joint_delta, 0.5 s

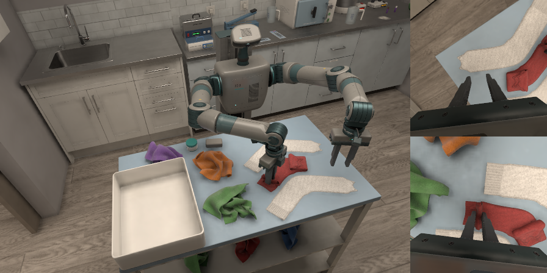R joints 106 19 -98 69 -75 93 18, 717 -108 856, 0 0 -100, -53 85 0, 18. L joints 112 14 -105 46 112 -98 9, 772 167 930, 0 0 -100, -37 -93 0, 46. Torso joints 466. Base. Camera 1373 -485 1761, -74 13 -66, 23 97 -7

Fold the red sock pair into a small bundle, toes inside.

R498497501510502497513486 L500500500499500500499500 B500500500
